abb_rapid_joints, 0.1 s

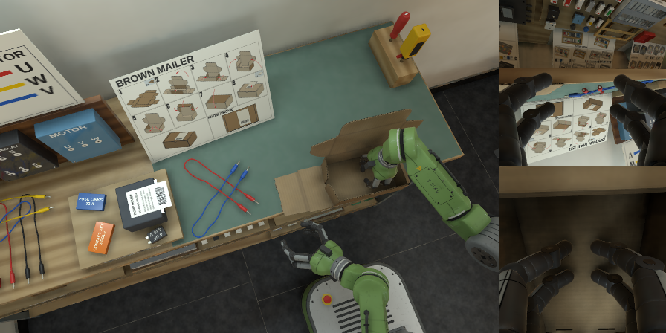R joints -22 3 40 60 134 128 -19, 500 -24 18, 1 0 -100, -100 7 -1, 18, tips 19 -18 147, 18 16 146, -18 17 146, -18 -18 147. L joints -17 -39 5 124 114 67 124, 383 264 35, 71 43 -57, -41 90 16, 64, tips 18 40 147, 18 -40 147, -18 -40 147, -18 40 146. Torso joints 766. Base. Camera 303 429 1092, 29 -9 -95, -30 -95 0
T_ROB_R: MoveAbsJ [-22.4,3.2,39.6,59.9,134.0,128.3,-19.4], vmax, fine, tool0;
T_ROB_R: g_MoveTo 18.0;
T_ROB_R: Set_thumb [18.6,-17.9,146.8];
T_ROB_R: Set_index [18.4,16.1,146.4];
T_ROB_R: Set_middle [-18.4,16.6,146.4];
T_ROB_R: Set_ring [-18.4,-18.4,146.6];
T_ROB_L: MoveAbsJ [-17.4,-39.1,5.2,124.1,114.4,67.1,123.6], vmax, fine, tool0;
T_ROB_L: g_MoveTo 64.4;
T_ROB_L: Set_thumb [18.4,40.1,146.7];
T_ROB_L: Set_index [18.4,-40.3,146.5];
T_ROB_L: Set_middle [-18.4,-39.9,146.7];
T_ROB_L: Set_ring [-18.4,40.1,146.4];
Set_torso [766.3];
Set_base [0.0,0.0,0.0];

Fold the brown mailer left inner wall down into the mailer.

T_ROB_R: MoveAbsJ [-22.2,3.6,37.8,59.6,135.4,126.0,-18.1], vmax, fine, tool0;
T_ROB_R: g_MoveTo 30.9;
T_ROB_R: Set_thumb [18.6,-23.9,147.8];
T_ROB_R: Set_index [18.4,23.1,148.4];
T_ROB_R: Set_middle [-18.4,20.5,148.5];
T_ROB_R: Set_ring [-18.4,-23.6,148.3];
T_ROB_L: MoveAbsJ [-19.3,-35.6,-0.8,114.6,101.5,59.2,143.7], vmax, fine, tool0;
T_ROB_L: g_MoveTo 64.8;
T_ROB_L: Set_thumb [18.4,40.4,146.8];
T_ROB_L: Set_index [18.4,-40.6,146.6];
T_ROB_L: Set_middle [-18.4,-40.2,146.7];
T_ROB_L: Set_ring [-18.4,40.4,146.5];
Set_torso [765.4];
Set_base [-0.1,0.0,0.0];
